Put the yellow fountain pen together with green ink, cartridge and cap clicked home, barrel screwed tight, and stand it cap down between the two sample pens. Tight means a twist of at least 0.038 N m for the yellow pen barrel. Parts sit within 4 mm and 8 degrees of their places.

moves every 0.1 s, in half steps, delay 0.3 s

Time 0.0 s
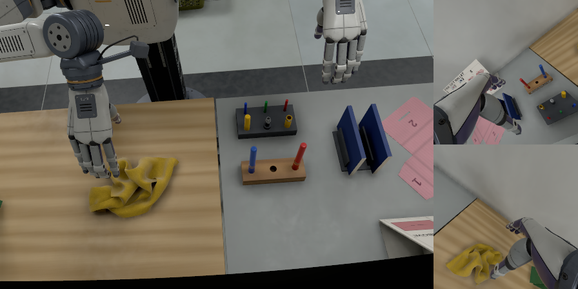C563 R445653330500600500504500400096t515488623i521606624m504606625r487607622l472604602e365628374 L550642373500600500496500600096t515512623i521394624m504394625r487393622l472396602e571641460

hold
L497500500
L493500500 B500503500
L488500499 B500505500
L487500498 B500508500
L481502499 B500510500
L476500500 B500512500
L471500499 B500513500
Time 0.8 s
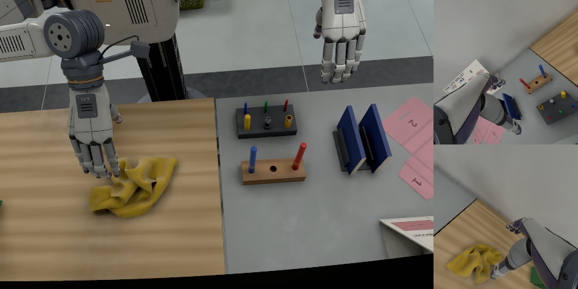C563 R446653330500600500504500400096t515488623i521606624m504606625r487607622l472604602e367628374 L550642373500600500496500600096t515512623i521394624m504394625r487393622l472396602e573640460

L468500497 B500514500
L468500497 B500515500
L468500497 B500516500
L467500499 B500515500
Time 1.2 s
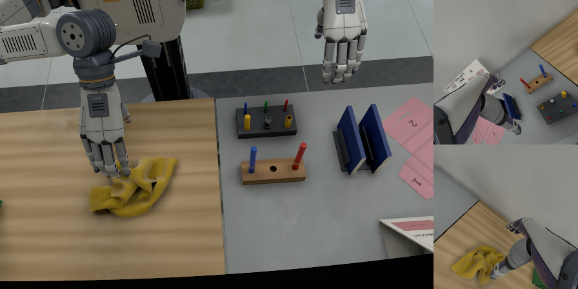C563 R452653331500600500504500400096t515488623i521606624m504606625r487607622l472604602e373628374 L550642373500600500496500600096t515512623i521394624m504394625r487393622l472396602e578637461

L468500500 B499514500
L470500498 B499513500
L474500499 B501512500
L478500497 B501510500
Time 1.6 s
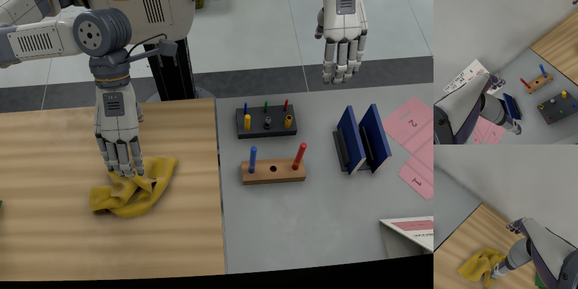C563 R458653331500600500504500400096t515488623i521606624m504606625r487607622l472604602e379628375 L551642373500600500496500600096t515512623i521394624m504394625r487393622l472396602e583633461

L483502496 B499507500
L487500501 B499505500
hold
L497498500
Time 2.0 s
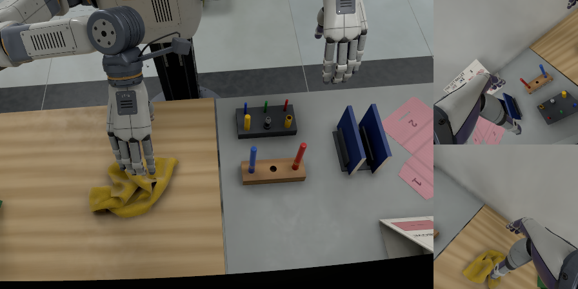C563 R463653331500600500504500400096t515488623i521606624m504606625r487607622l472604602e384628375 L551642372500600500496500600096t515512623i521394624m504394625r487393622l472396602e587630461

hold
hold
hold
hold
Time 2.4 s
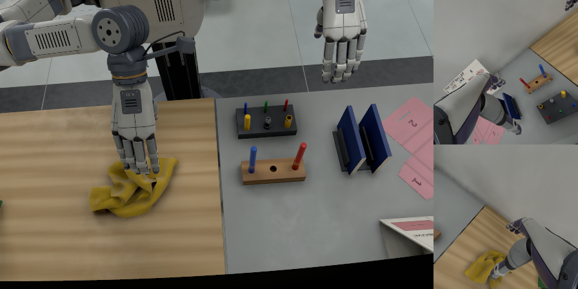C563 R464653331500600500504500400096t515488623i521606624m504606625r487607622l472604602e384628375 L550642373500600500496500600096t515512623i521394624m504394625r487393622l472396602e587630461

Lm500503500
Li498500500m500520498r500513502l500503502
Li496500500m500547483r501546492l502524507
Li495500500m502554459r502560468l506556494
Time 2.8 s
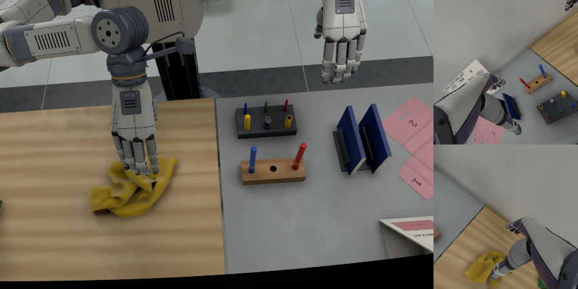C563 R464653332500600500504500400096t515488623i521606624m504606625r487607622l472604602e384628375 L550642373500600500496500600096t515512623i521394624m504394625r487393622l472396602e587630462

Lm502537455r502547450l507559464
Li498500500m502513470r502518457l504535454
Lr501503478l501506469
Lm500500496l500499487
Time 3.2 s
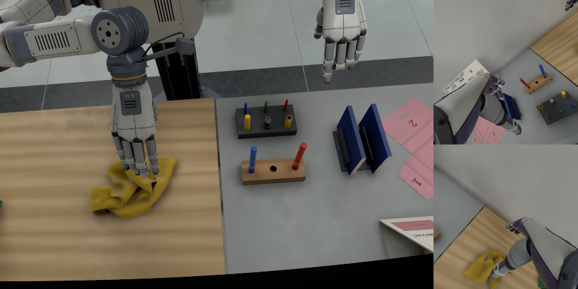C563 R464653331500600500504500400096t515488623i521606624m504606625r487607622l472604602e384628375 L550642373500600500496500600074t515512623i516395624m505450595r488451600l476442604e587630462

Lr500500498
Lr500500498l500500498
Ri501500500r500487501l500497502 Ll500500499
Ri502500500m501500500r500460494l502476507
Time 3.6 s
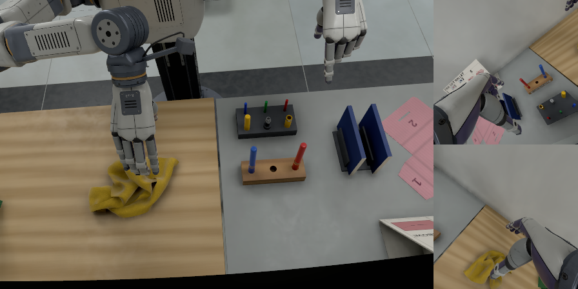C563 R464653331500600500504500400096t515488623i521606624m504606625r487607622l472604602e384628375 L550642373500600500496500600072t515512623i515395624m506456575r490460568l478461561e587630462

Ri502500500m502500500r502440468l506444494
Rm502500500r503452451l507441464
Rr502478456l504465454
Rr501496477l501494469
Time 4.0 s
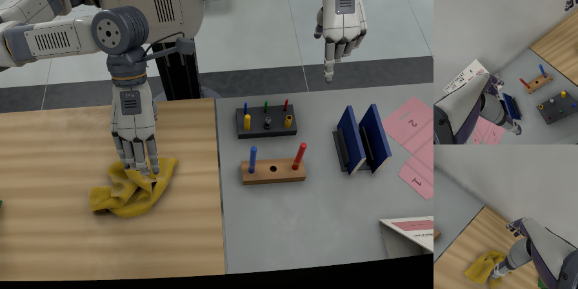C563 R464653331500600500504500400096t515488623i523605624m505606625r487575619l473586609e384628375 L550642373500600500496500600072t515512623i515394624m506456574r490460566l478461560e587630462

Rl500501487
Rt500502501i500497501m500498500r500500497 Lt500498501i500502501
R507504505502498494500t500512501i500485501m500488500 L493510503500506500500t500488502i500511502
R516512512505494486500t500511501m500488500 L487522505500512500500t500488501i500512501
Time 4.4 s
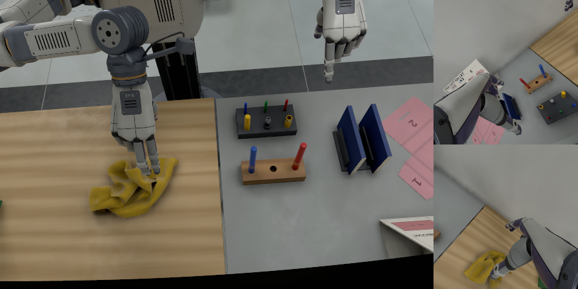C563 R464653331500600500504500400096t515488623i523606624m506606625r490540568l478539563e384628375 L550642373500600500496500600072t515512623i515394624m506456574r490460566l478461560e587630462

R529522521508488474500t500513500i501490500m500488500 L476540510500522500500t500488501i500510500
R539528528510484465500t500512500i501490500m500488500 L469552513500530500500t500493500i500506499
R546532532512482459500t500513500i500489500m500488500 L462562515500536500500i500509499
R549534535513482458500t500514500i500490500m500488500 L460566516500536500500t500497498i500511500
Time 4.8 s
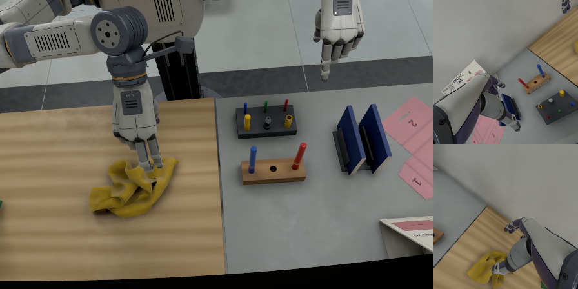C563 R466655333506600502507502400079t515499624i523591626m506595625r490540566l479539560e383631374 L549645373500600500501500600055t515502625i515407627m506456574r490460566l478461560e588634461

R549536535513482458500t500511500i500488500m500488500 L459566517500536500500t500491500i500511500
R551538536514480456500t500510500i500488500m500488500 L459566517502538501500t500489500i500512500
R551536536514480456500t500509500i500494500m500489500 L459568517502538501500t500489500i500512500
R552538534514480456500t500508500i500494500m500495500 L460568516500538500500t500491500i500508500
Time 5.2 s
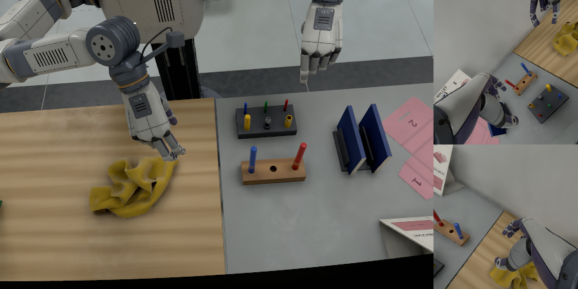C563 R476661340531594511520505402049t515515624i524579626m506580625r490540566l479539560e377643372 L542656376500600500524500597042t515495624i515419626m506456574r490460566l478461560e591646460

R550538533513482458500t500503500m500496500 L462564515500536500500t500491500i500506500
R552538534514482456500i500498500 L464562516500538500500t500490500
R550536533513482458500t501508498i499495498m500494498r500501498l500501498 L468556514500534503500t501493499i501510498l501500499
R549538532512482459500t500501500i500500499m501500500r500501500l500500499 L475548512500528503500t500499500i500501500l501500500
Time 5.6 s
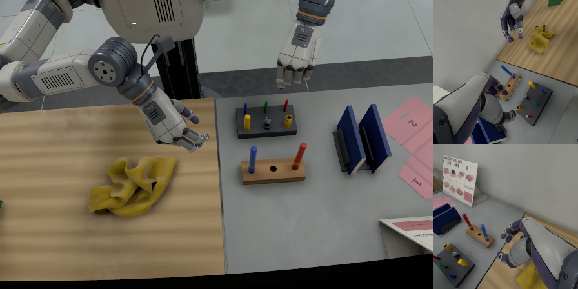C563 R487667347554580525534506406027t515526624i524568626m506568625r490540566l479539560e375659371 L534670380501600500548500588023t515481625i516431626m506456574r490460566l478461560e592658458

R539530525509486467500i500501500m500501500 L483544507500518500500t500491498i500508498r500500499
R529522518507490476500r500500501 L487548505t500498500i499496500r499500500
R516512512505494486500m500501500 L490548503r500500501e495538504
R508506506 L496544502i499495501r500500501e494540505
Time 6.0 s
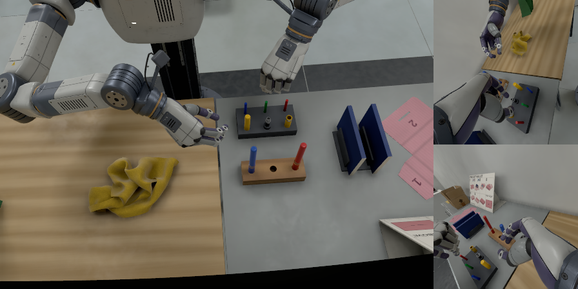C563 R498674354570560538547502412021t516529624i524565625m507565625r490540566l478539559e376676373 L528680382500600500565500576012t515474624i516437625m506456574r490460566l479461559e591666458

L500530500e495528504
Le498516503
L500502500
hold
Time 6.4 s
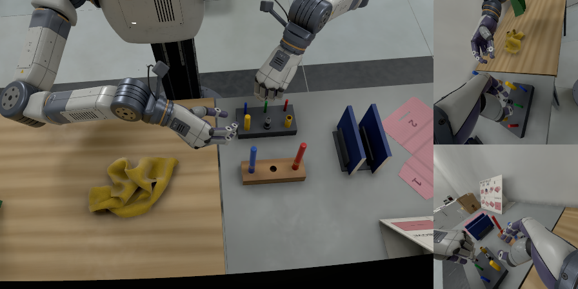C563 R501676356573553542550500413024t515527624i524566625m506566625r490540566l478539559e377680374 L526689383500600500567500574011t515472624i515435625m506456574r490460567l479461560e590673458

hold
L503512502
L506524502
L505534503
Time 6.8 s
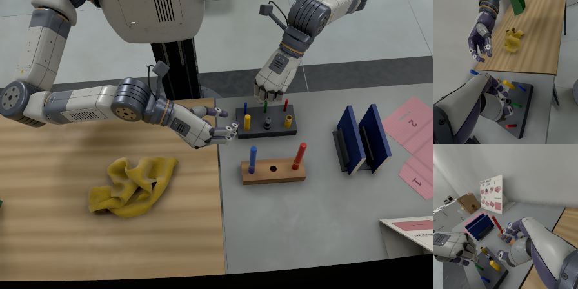C563 R501676356573553542550500413024t515527624i524566625m506566625r490540566l478539559e377679374 L526690383500600500567500574011t515472624i515435625m506456574r490460567l479461560e590674458

L502534501
L500534500
L500528500
L499518502
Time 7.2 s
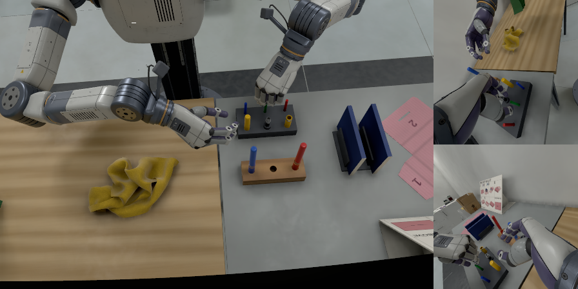C563 R501676356573553542550500413024t515527624i524566625m506566625r490540566l478539559e377679374 L527695383500600500567500574011t515472624i515435625m506456574r490460567l479461560e589681460

hold
L500502500
hold
hold
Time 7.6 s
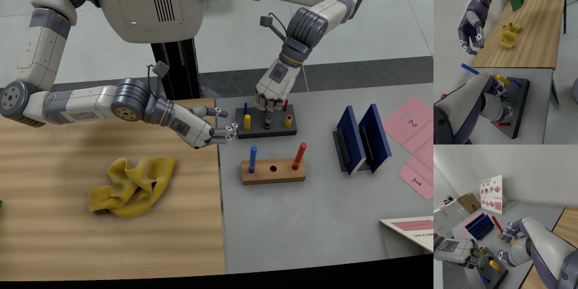C563 R501676356573553542550500413024t515527624i524566625m506566625r490540566l478539559e377679374 L527699383500600500567500574011t515472624i515435625m506456574r490460567l479461560e588684461

L501500498
L500500497
L500500497
hold
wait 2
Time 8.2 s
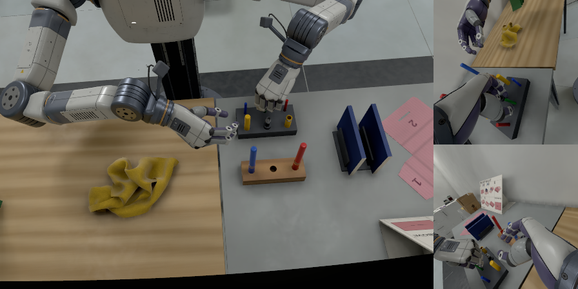C563 R501676356573553542550500413024t515527624i524566625m507566625r490540566l478539559e377679374 L527700383500600500567500574011t515472624i515435625m506456574r490460567l479461560e588683461

Lt499495500i500504500
hold
Lt500495500i501505500
Lt500496500i500505500
Lt500496500i500505500
Lt500496500i500505500
